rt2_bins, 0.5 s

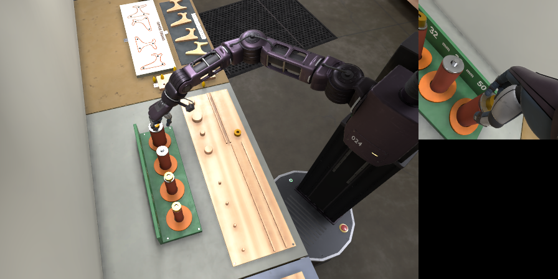R 492 -543 143, 2 0 -100, 97 -24 2, 20, tips 13 15 104, 13 59 104, 5 36 63, -9 34 55, -18 33 50. Base. Camera 762 18 1028, -35 -39 -85, -75 66 1

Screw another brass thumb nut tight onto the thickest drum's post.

0 131 109 126 128 128 128 181 128 128 128 128 127 128 128 128 128 128 128 128 128 128 128 128 128 128
